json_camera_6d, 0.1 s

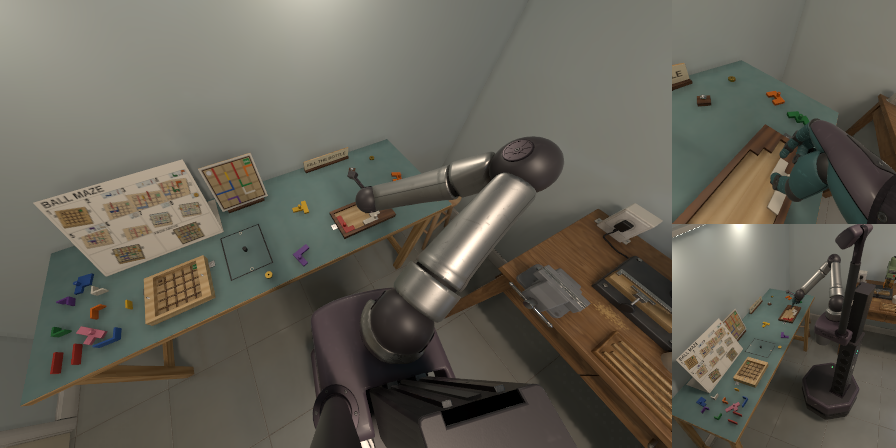R 139 -82 883, -18 28 94, 80 -52 31, 13, tips 15 27 124, 15 66 125, 7 43 75, -10 40 66, -21 39 60. Base. Camera 790, 0 -54 -84
{"arm": {"position": [0.139, -0.082, 0.883], "rotation": [-0.574, -0.808, 0.133, 0.799, -0.516, 0.310], "gripper": 0.013, "thumb": [0.015, 0.027, 0.124], "index": [0.015, 0.066, 0.125], "middle": [0.007, 0.043, 0.075], "ring": [-0.010, 0.040, 0.066], "little": [-0.021, 0.039, 0.060]}, "base": [0.000, 0.000, 0.000]}

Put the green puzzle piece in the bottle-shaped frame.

{"arm": {"position": [0.177, -0.100, 0.894], "rotation": [-0.765, -0.644, 0.019, 0.588, -0.686, 0.429], "gripper": 0.013, "thumb": [0.015, 0.026, 0.124], "index": [0.015, 0.066, 0.125], "middle": [0.007, 0.043, 0.075], "ring": [-0.010, 0.040, 0.066], "little": [-0.021, 0.039, 0.060]}, "base": [0.000, 0.000, 0.000]}
